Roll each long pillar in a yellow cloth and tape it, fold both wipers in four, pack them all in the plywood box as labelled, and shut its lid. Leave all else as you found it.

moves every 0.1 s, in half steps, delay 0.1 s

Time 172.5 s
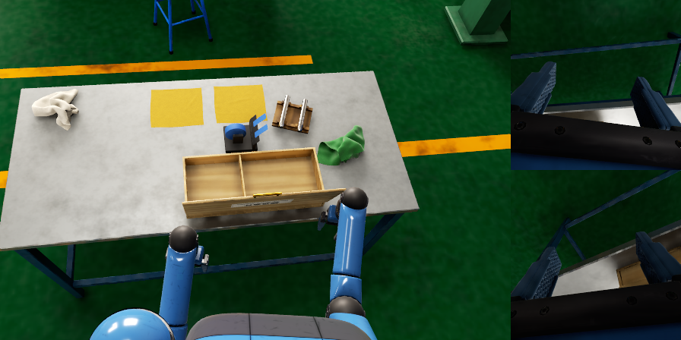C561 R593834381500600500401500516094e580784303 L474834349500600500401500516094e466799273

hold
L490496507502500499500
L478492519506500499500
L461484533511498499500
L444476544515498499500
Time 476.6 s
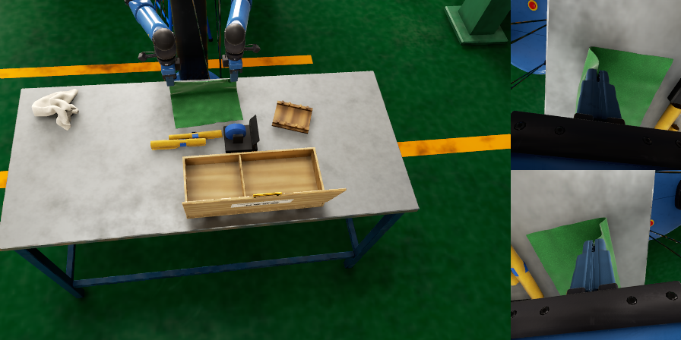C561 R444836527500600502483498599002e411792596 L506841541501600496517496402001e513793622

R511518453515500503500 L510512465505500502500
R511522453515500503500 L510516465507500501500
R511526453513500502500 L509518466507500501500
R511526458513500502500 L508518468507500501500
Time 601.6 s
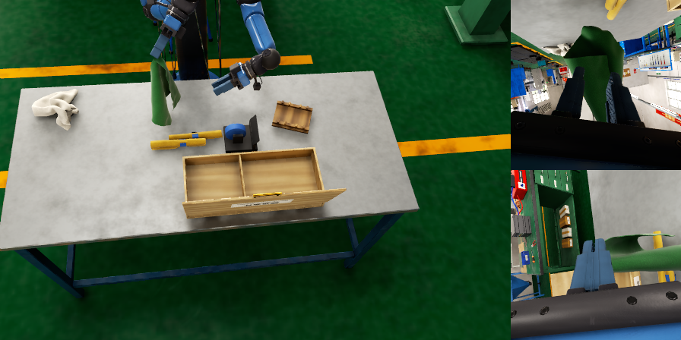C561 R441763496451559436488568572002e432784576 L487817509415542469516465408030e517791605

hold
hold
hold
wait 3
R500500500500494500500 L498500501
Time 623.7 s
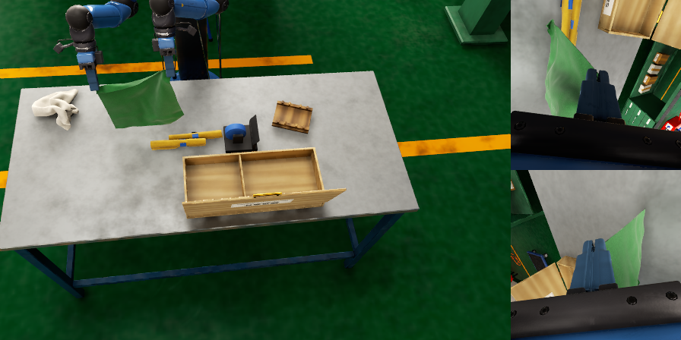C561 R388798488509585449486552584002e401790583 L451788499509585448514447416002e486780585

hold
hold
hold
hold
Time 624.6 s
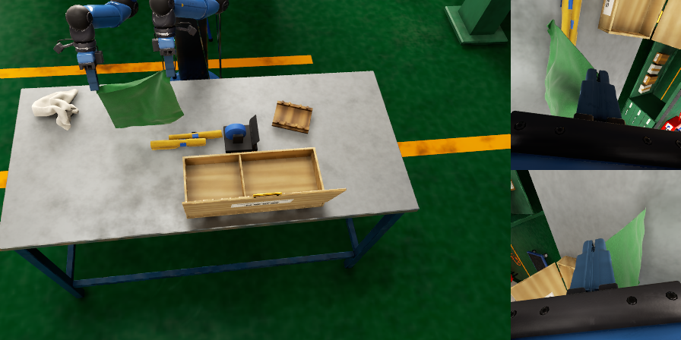C561 R388797488509585449486552584002e401790583 L451788499509585448514447416002e486780585

R496500497503500501500 L500504500
R495500498 L500508500
R493500499 L500510500
R494502501 L500512500
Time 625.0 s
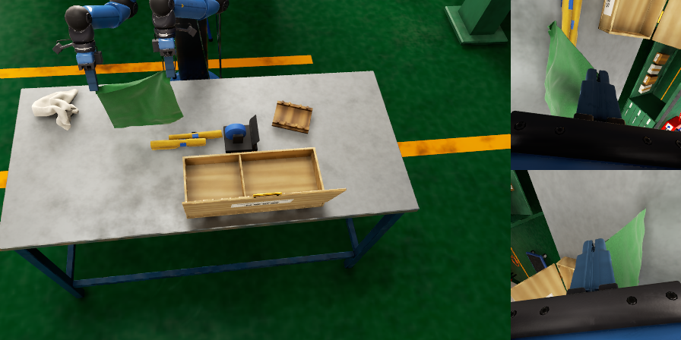C561 R387798487508586450485551585002e400790582 L451790499509585448514447416002e486780586

R496502500 L500514500
R496504502503500501500 L501514502
R496504502 L501514502
R496508502504500500500 L499516503503500501500
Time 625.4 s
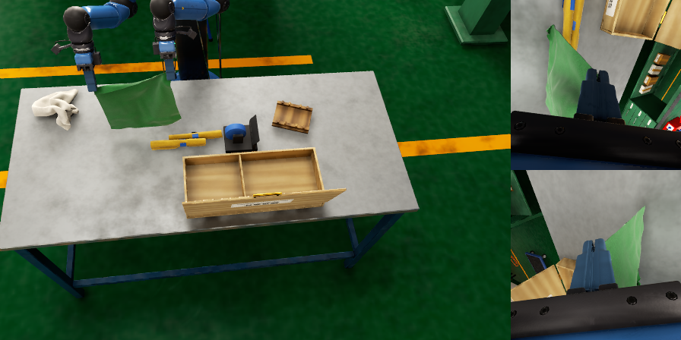C561 R386798487508587451485550585002e400789582 L451793499509585448514447416002e487781587

R496512505507500501500 L498518505505500502500
R498518508507500501500 L499520507507500501500
R499522510505500502500 L499522510507500501500
R499524512505500502500 L498522513505500502500
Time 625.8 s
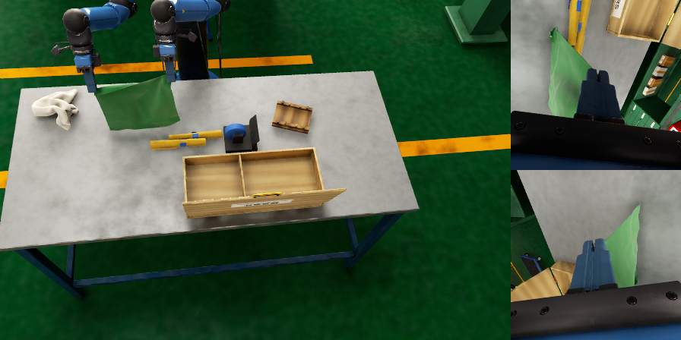C561 R385802489508589454485546587002e400790582 L451797500508587452515451414002e487781587

R499526514507500501500 L499522514505500502500
R499526519508500502500 L498524517507500501500
R498528522508500502500 L495526521507500501500
R496530527510500501500 L495530528507500501500
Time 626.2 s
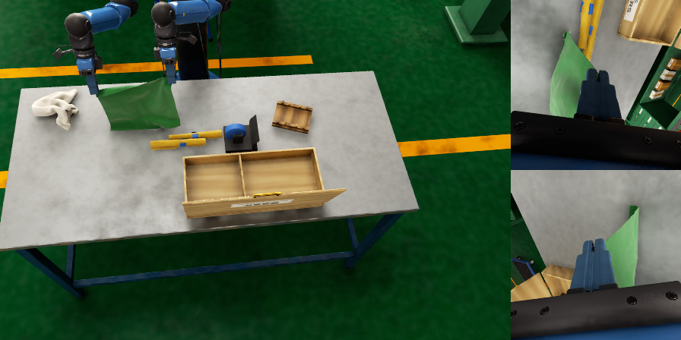C561 R385808492507591459484541590002e401790585 L450803503507590456515456412002e488782589

R493532533510502501500 L496532534507500501500
R491532539510502501500 L494532540505500502500
R493532542510500501500 L493532542505500502500
R494532544510500501500 L493532542508500502500
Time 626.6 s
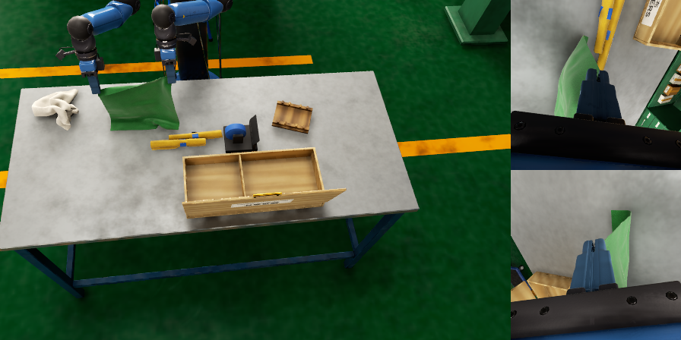C561 R384815499506594466484535593002e402791590 L449810511507592461515460410002e491785594

R493532542510500501500 L493532542508500502500
R492534541510500501500 L493534542508500502500
R493536542510500501500 L493536542510500501500
R493534542510500501500 L492534541510500501500
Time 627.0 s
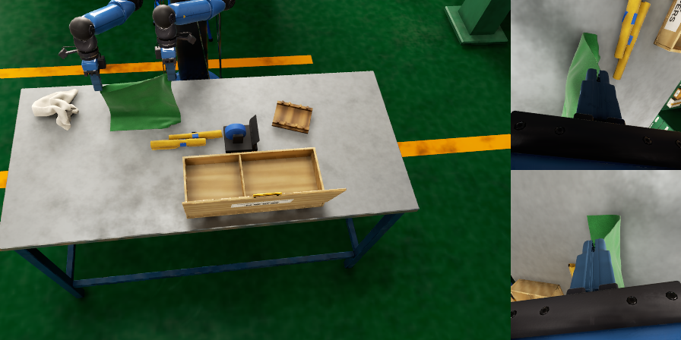C561 R382822509505596472484528595002e404792597 L448817520505594466516466407002e493787599

R493534542510500501500 L492532543510500501500
R493532542508500502500 L492530543510500501500
R493530542508500502500 L494532544510500501500
R493530542510500501500 L495530541510500501500
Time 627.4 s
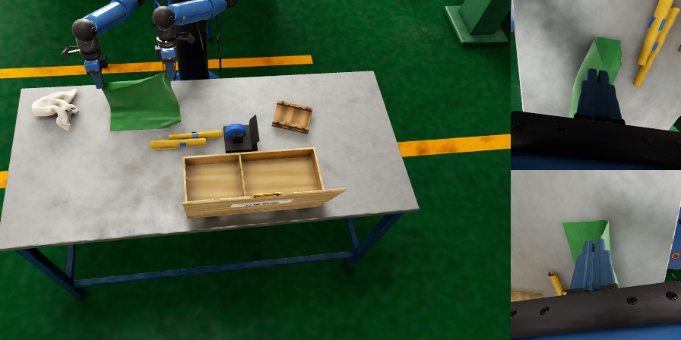C561 R381830518504598479484521596002e406793603 L446824529504596473516473405002e495789603

R492528541508500502500 L494528540508500502500
R494526540508500502500 L493526538507500501500
R493524538507500501500 L493524538507500501500
R493524538507500501500 L494524540507500501500
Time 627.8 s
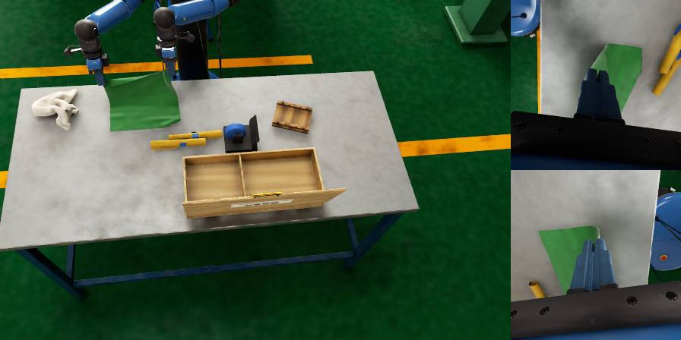C561 R379836527502599485483515597002e408793609 L444831538504598478517478404002e497790607

R494524535505500502500 L493522538508500502500
R496518530505500502500 L496518530
R497512520505500502500 L498512522504500500500
R499506512 L499506510503500501500
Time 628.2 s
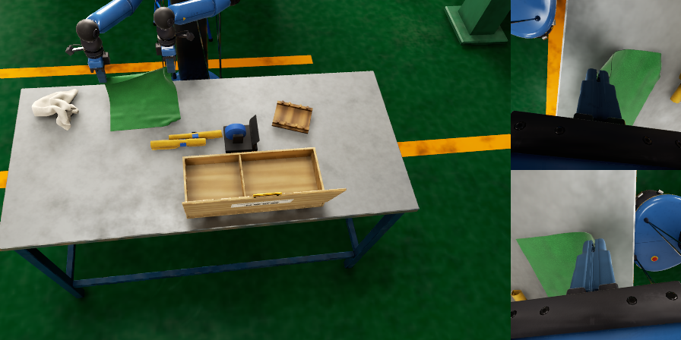C561 R378840534502599489483511598002e410792612 L443835545503598483517482403002e499791610

hold
hold
hold
hold
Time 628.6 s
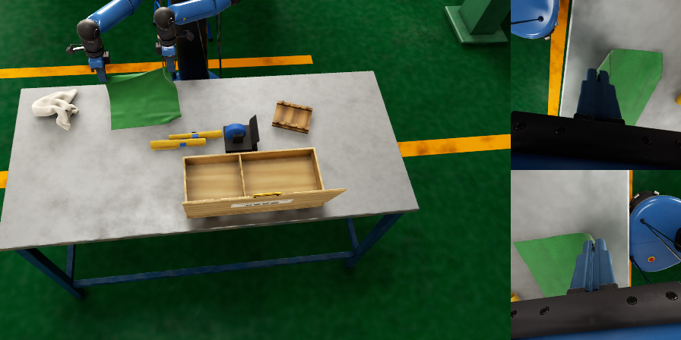C561 R378841535501599490483510598002e410792613 L443836546502599483517483403002e499791610

hold
hold
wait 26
R502500495502500499500 L502498495502500499500
R502500487504500500500 L503498489504500500500
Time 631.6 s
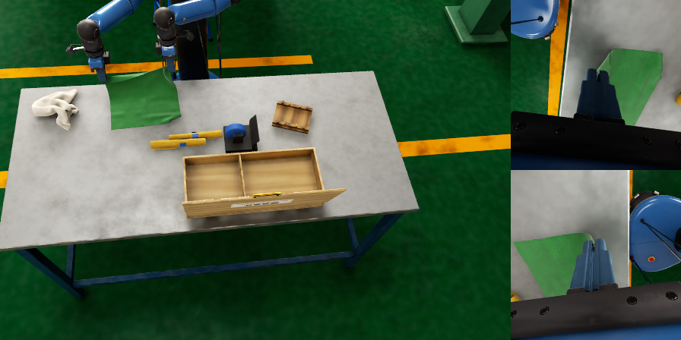C561 R378841534502600490483510598002e410792612 L443836546503599484517484403002e499791610

R502500478508500502500 L506498481505500502500
R504500473510500501500 L508498473507500501500
R507500471510500501500 L511500469507500501500
R506500469510500501500 L510498467508500502500
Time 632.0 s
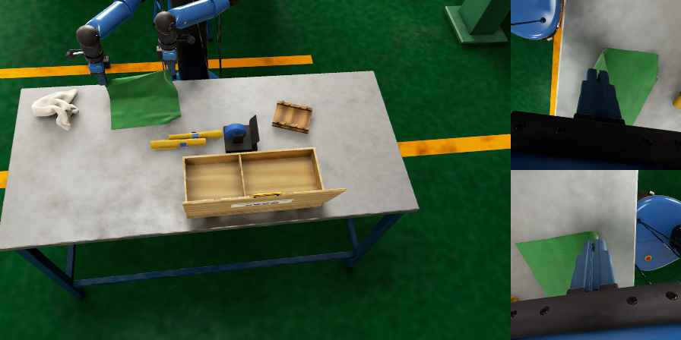C561 R379841529500600497483503598002e407793605 L445835540502599488517488402002e497789605

R504502470510500501500 L508500468508500502500
R504502470510500501500 L508500468507500501500
R506504469510500501500 L509502466507500501500
R506506469513500502500 L509506461507500501500
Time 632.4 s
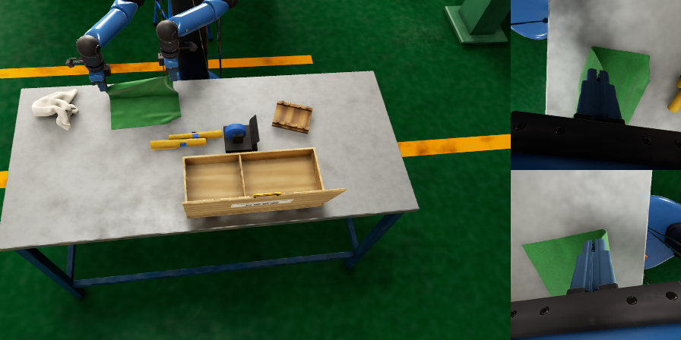C561 R380842522499600504483496598002e404792595 L447836533501600494517494402002e494787599

R506510469513500502500 L510514460505500502500
R505514468510500501500 L509518459505500502500
R505516468510500501500 L508520459505500502500
R503516469511500503500 L509522461507500501500
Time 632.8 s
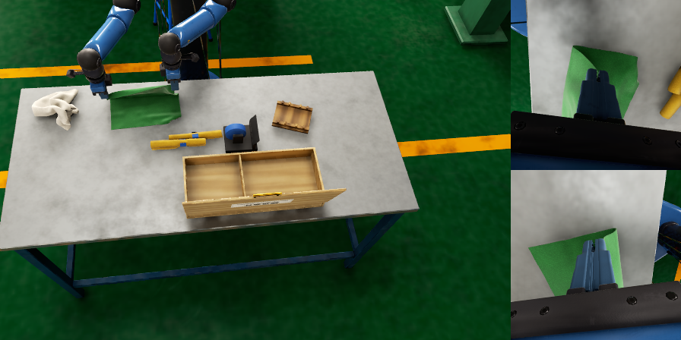C561 R381845515498599513483486598002e402790585 L449840524500600499517499401002e492784591

R504516470511500503500 L506524465505500502500
R504516473510500501500 L505522468505500502500
R505518475510500501500 L505522472
R504518478510500501500 L505524472504500503500
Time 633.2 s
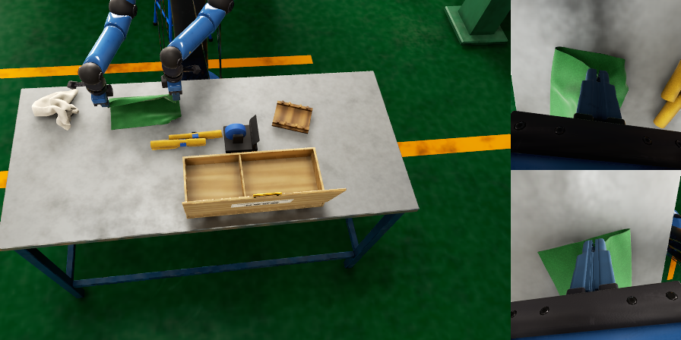C561 R382849509496598522483478596002e400787574 L450845516499600503517504401002e490781584

R505516479510500501500 L505526475
R505516479510500501500 L503524476504500503500
R503518480510500501500 L504522478
R502516483510500501500 L505520479504500503500
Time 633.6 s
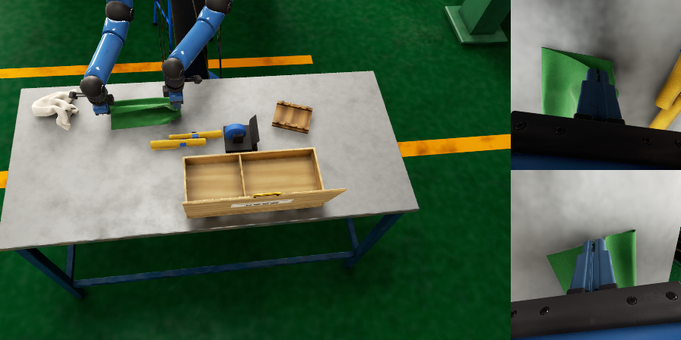C561 R383853504495595529484470594002e399783565 L451851511497600506517507402002e489776577

R502514483508500502500 L504520482
R502512483505500502500 L504518482501500502500
R503512485503500501500 L502518483501500502500
R504512486503500501500 L503516485504500503500
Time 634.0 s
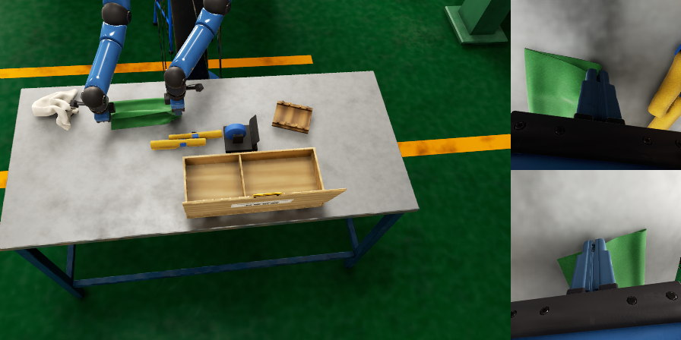C561 R384856501494594534484465592002e399778556 L452855507496600508517508402002e487771570

R503510485503500501500 L501514486
R502510487504500500500 L502512487501500502500
R501508490 L501508490501500502500
R501504493 L502506495
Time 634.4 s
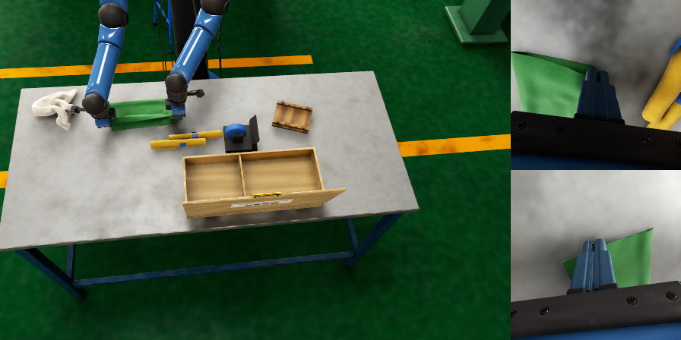C561 R384859498494593537484463592002e398774550 L452858504495599510516510402002e486766564

R501500497501500502500
hold
hold
hold
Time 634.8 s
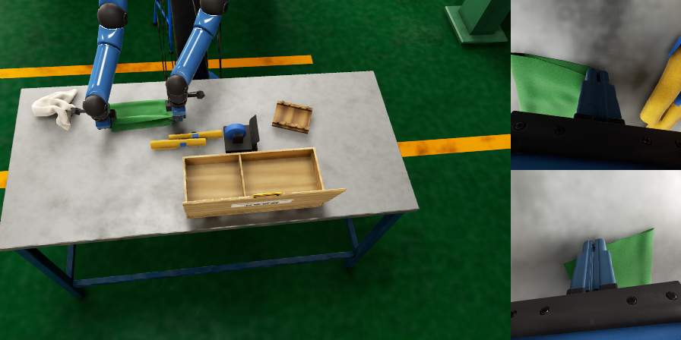C561 R384859497493593537484463591002e399773548 L452858504495599509516510402002e485765563

R500500500500500500510 L500500500502500499510
L500500500502500499509
R500498500499500498500 L499498498
R500496500497500499519 L502498499500500500516
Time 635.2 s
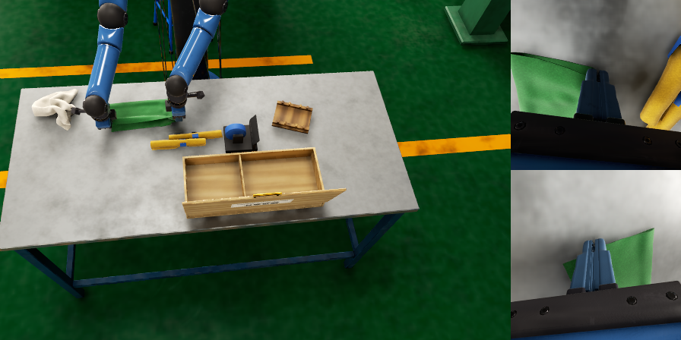C561 R384859497494593536484463592012e399773549 L452859504495599510516511402012e485763562

R500496500496500500500
R502496499495500498509 L502498499500500500513
R503498496492500498500 L501498497498500501500
R502500495487500498509 L500496496498500501520
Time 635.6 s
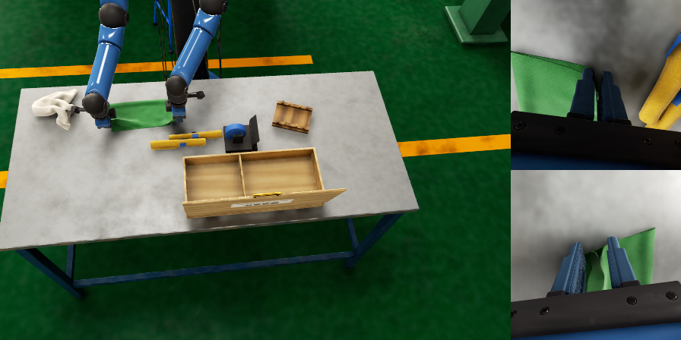C561 R385858497495595532484467593030e399776552 L452858503495599509516510402024e485763562

R502500492486500499500 L503496496
R504498491486500499505 L503494496497500499504
R507500487485500497500 L504492498495500498500
R508500485485500497506 L504488500495500498505
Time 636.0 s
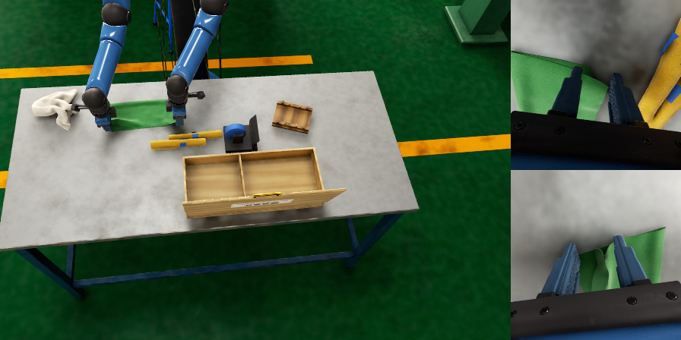C561 R385858494496598521483478596044e399780558 L453857502495600507516508402035e486766564

R506500481486500499500 L507484501493500499500
R506502478487500498500 L509480504493500499500
R506502478487500498500 L513476507494500497500
R506502478487500498500 L514472509494500497500
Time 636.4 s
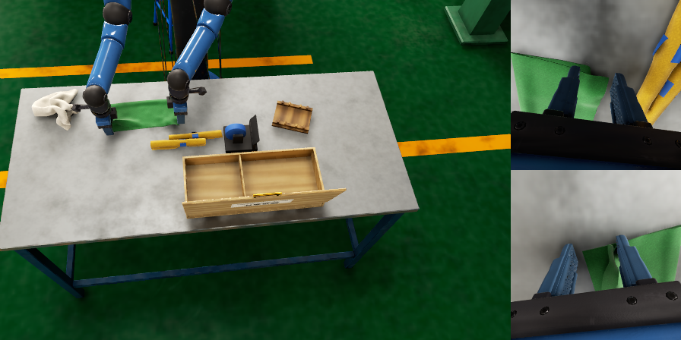C561 R387859490498599511483488598050e400780560 L455852503496600502516503401040e489773572

R506502478489500497500 L516470512493500495500
R506502478490500499500 L519466515493500495500
R505500479491500500500 L523462517493500495500
R504500482493500499500 L527462520491498496500
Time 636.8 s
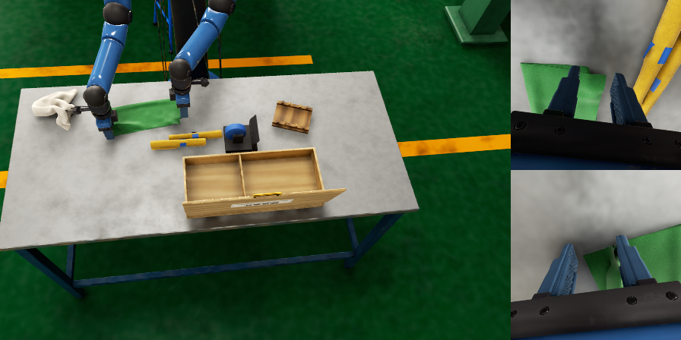C561 R388859485499600504483496598050e400780559 L459845506500600496516497401040e493779580

R503500485495500498500 L532460521489500497500
R504498486495500498500 L532462521489500497500
R504498491 L528468519490500499500
R502500495 L521476514493500499500
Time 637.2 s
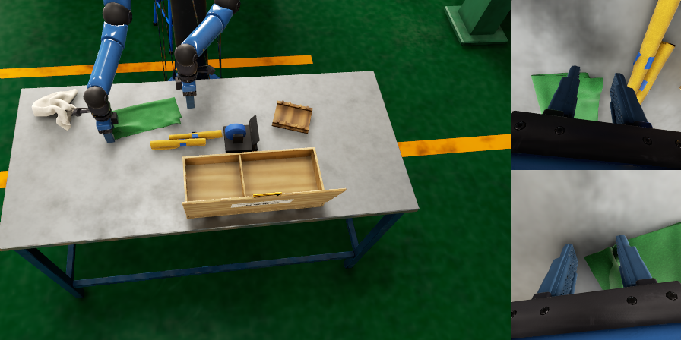C561 R389859482500600500483500599050e400780558 L465837510501599488517488402040e498785590

R501500497 L513488507
hold
hold
hold
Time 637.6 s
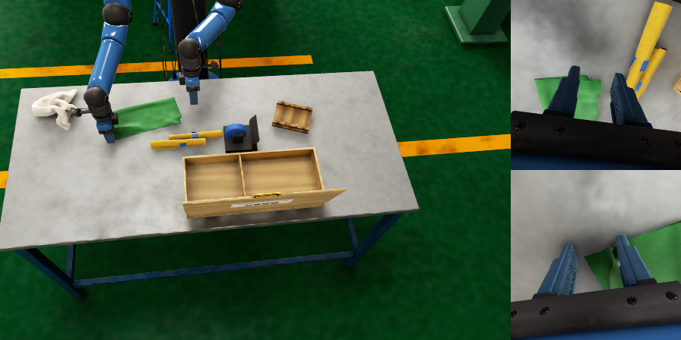C561 R389859482500600500483500599050e400779558 L467835511502599487517487402040e499786591

hold
R499498503498498501497
R501498506498496501491
R502498508500492500500
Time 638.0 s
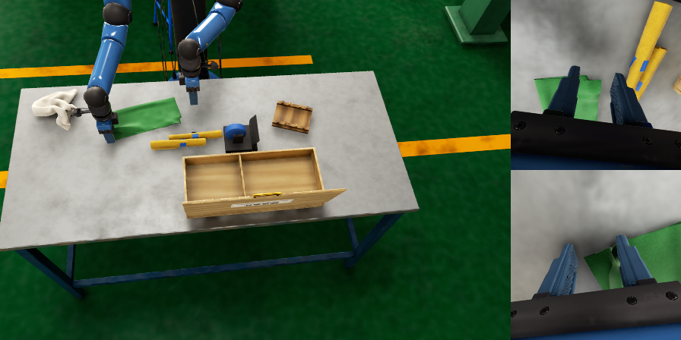C561 R389859482500600500482500598050e400780559 L467835511502599487517487402040e499786591

R501498511500490500486
R501498511500490500500
R501500511500492500492
R501500511500490500500
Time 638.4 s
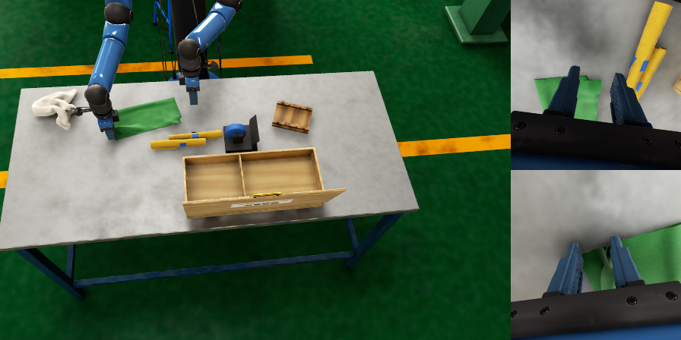C561 R389859484500600500475500597028e400782562 L467835511502599487517487402040e499786591

R502500512500490500493
R504500512500490500500
R504502512500490500494
R503504510500492500500
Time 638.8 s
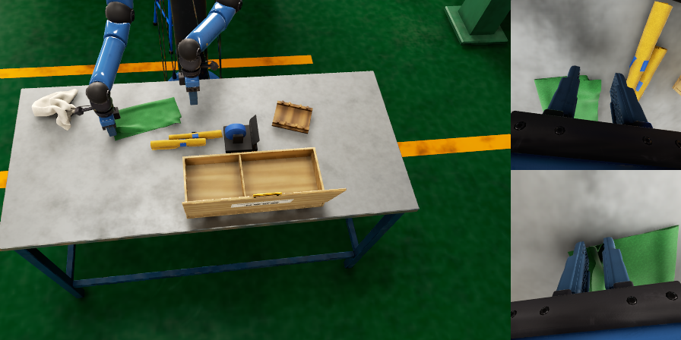C561 R390859487500600500467500594015e401783564 L467835511502599487517487402040e499786591

R501504506500492500500
R500504504
R499504503
R499504503
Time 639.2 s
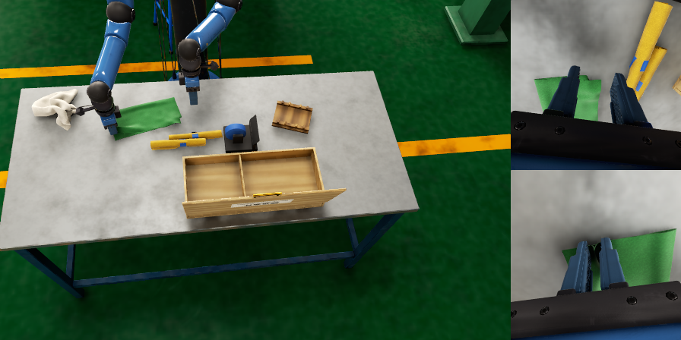C561 R390860488500600500464500593015e401783565 L467835511502599487517487402040e499786591

hold
R500500500
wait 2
R499498503
hold
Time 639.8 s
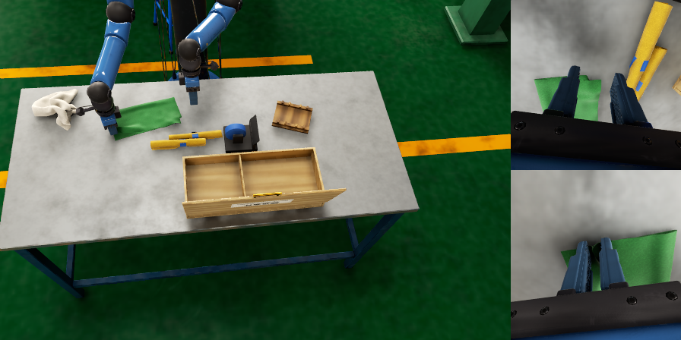C561 R390860488500600500464500593015e401784565 L467835511502599487517487402040e499786591

hold
R499500503
hold
hold
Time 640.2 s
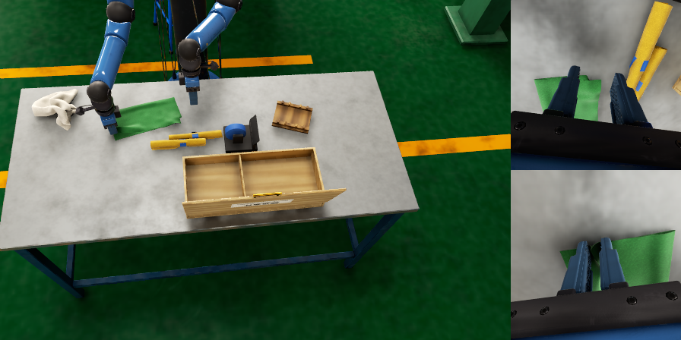C561 R390860488500600500464500593015e401784566 L467835511502599487517487402040e499786591

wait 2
R500502500
R500504500
R500504500
R500504500
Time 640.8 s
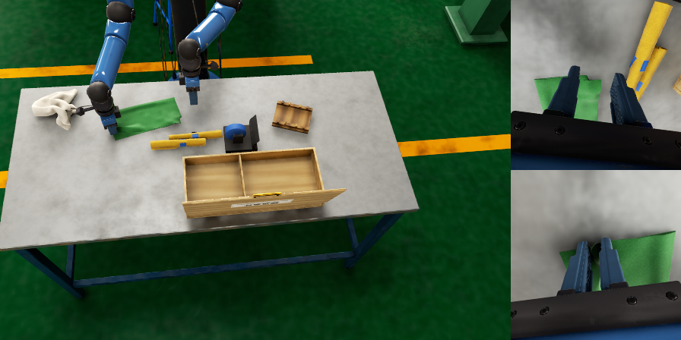C561 R390861488500600500464500593015e401784566 L467835511502599487517487402040e499786591

R500504500500500500504
R502500499
R501498497500500500508
R502500495
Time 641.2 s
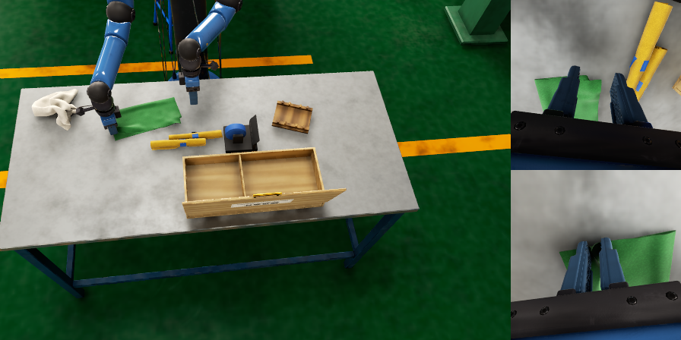C561 R390861488500600500464500593021e401784565 L467835511502599487517487402040e499786591

R502502495500500500506
R503502496
R503502496500500500504
hold
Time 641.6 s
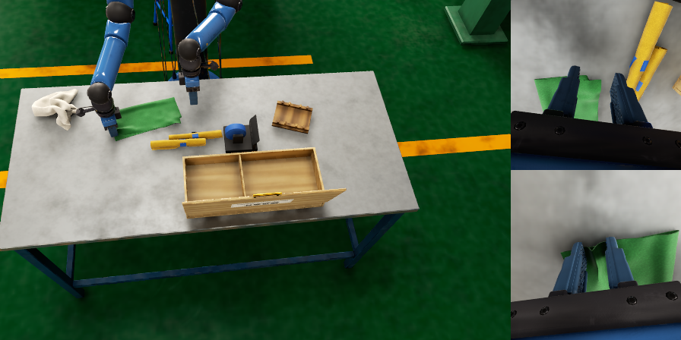C561 R390861487500600500464500593031e401783564 L467835511502599487517487402040e499786591

R500502496500500500504
R502502495
R503502496500500500504
R503504496
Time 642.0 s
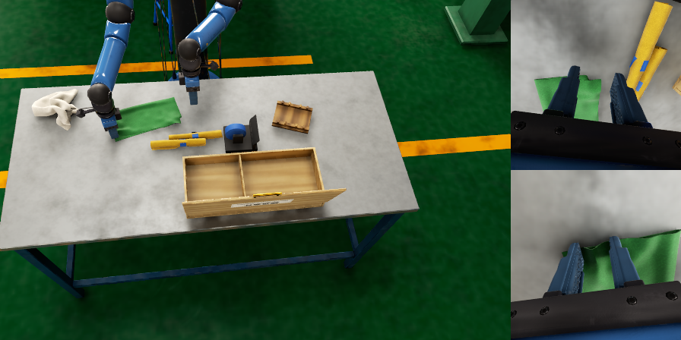C561 R391861486500600500464500593039e401782563 L467835511502599487517487402040e499786591

R501504497500500500505
R501504497
R501504497500500500504
R503502496
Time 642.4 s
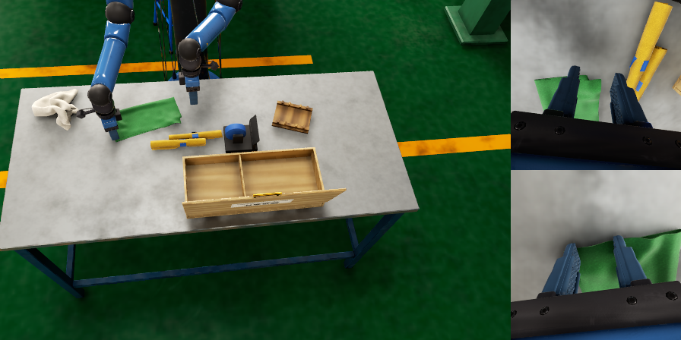C561 R391861485500600500464500593047e401782562 L467835511502599487517487402040e499786591

R503502496
hold
hold
hold
R500482500 L505498502
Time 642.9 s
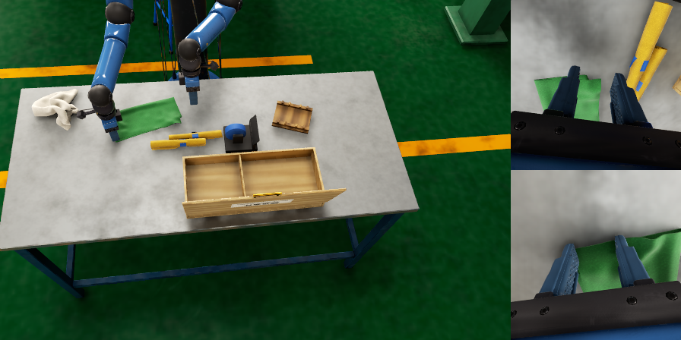C561 R391861485500600500464500593047e401782562 L467835511502599487517487402040e499786591

R499462503501502497500 L514496504
R500454504501512497500 L522492506
R505456509501524497500 L527492508
R509462513501530497500 L529492507
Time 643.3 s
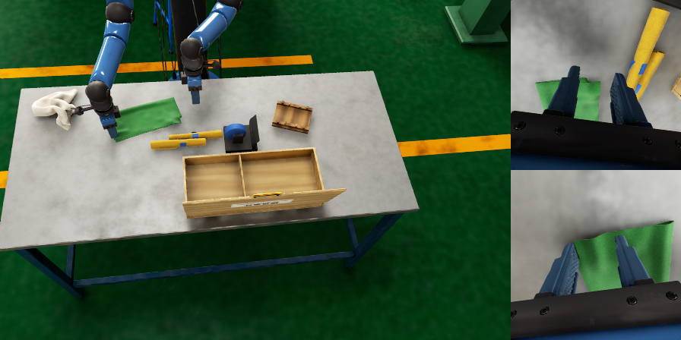C561 R391853485501600500470500595047e401783564 L470834512502599487517487402040e501787593

R511466517501534497500 L530492509499500498500
R516470521501534497500 L530492509497500499500
R519474522501534497500 L531492506
R520478524501534497500 L529492507
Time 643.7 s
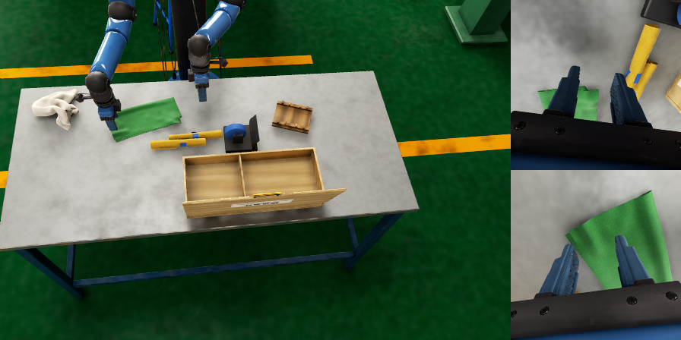C561 R394846489503600500495501600047e402786570 L477833514502599485517485402040e503788597

R521482525501532497500 L529492507497500499500
R522484524501532497500 L530494509
R522482524501534497500 L531494511497500499500
R522484524501534497500 L530492509
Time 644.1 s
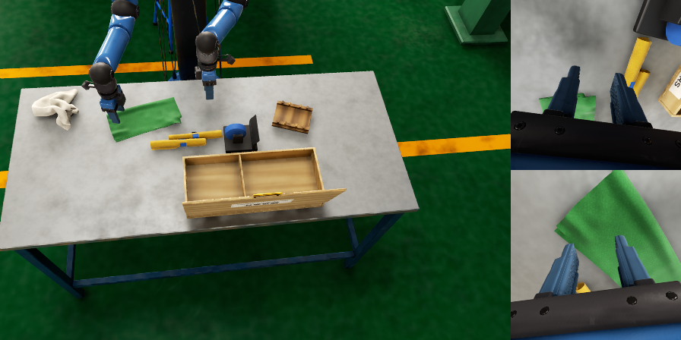C561 R399842495505600499520500598047e404788576 L484831516502599484516484403040e506789600

R521484523499532498500 L528492510497500499500
R521484523499532498500 L528492510
R523484522498534496500 L528492510497500499500
R524486523498534496500 L528494510497500499500
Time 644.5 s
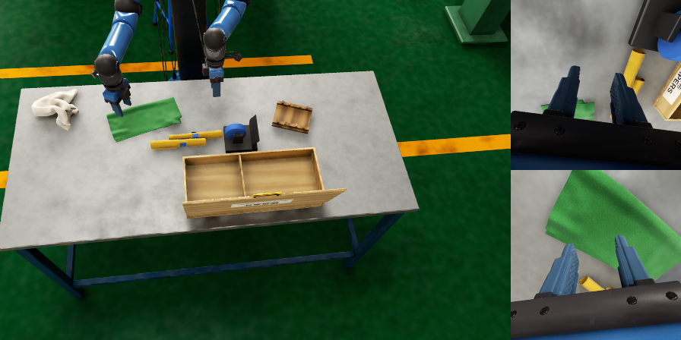C561 R404838500506600497545500589047e405790582 L490829518502598482516482403040e508790604

R525486525498532496500 L528494510497500499500
R527486524498532496500 L523494508497500499500
R527488524499534498500 L517496507
R529488525499534498500 L508496502
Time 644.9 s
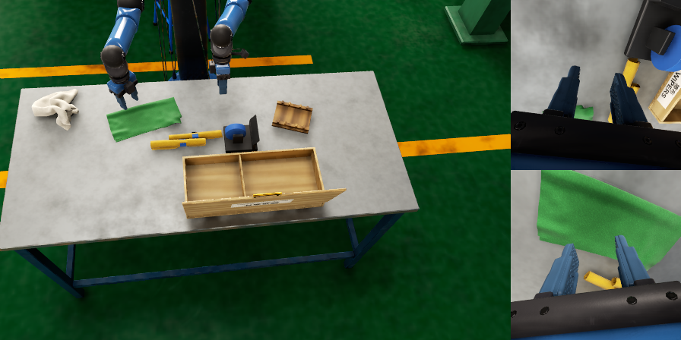C561 R409835505507600493566501575047e406791588 L495828520503598480516480403040e509791607

R529488525498532496500
R529490525498532496500
R530490527498534496500
R531492529498534496500
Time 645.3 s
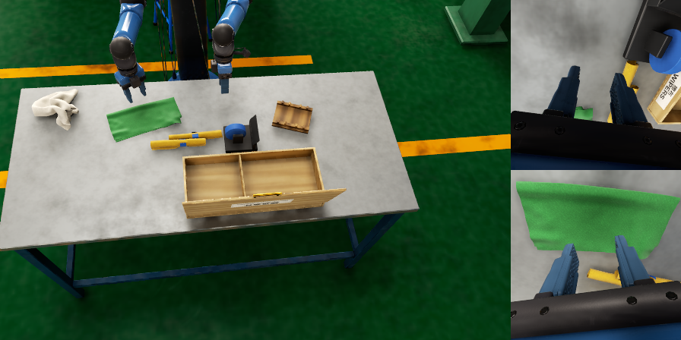C561 R416833511506599490583500556047e407792595 L496828520503598480516480403040e510791607

R532494526497532499500
R525496521499526498500
R519496515499518498500
R511498508499510498500 L500500500
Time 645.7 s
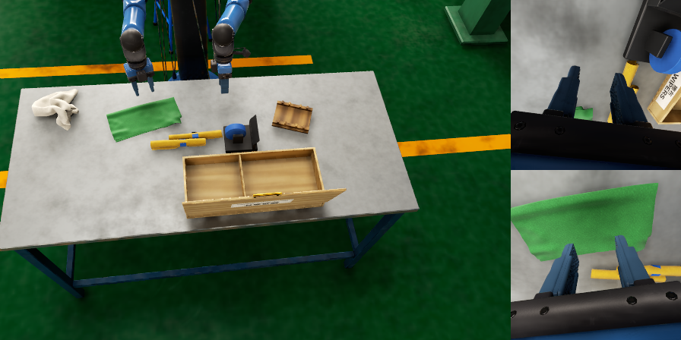C561 R422831516505599487593500536047e407793600 L496828520503598480516480403040e509791607

hold
hold
R497510495503498501504
R495520491503498501513
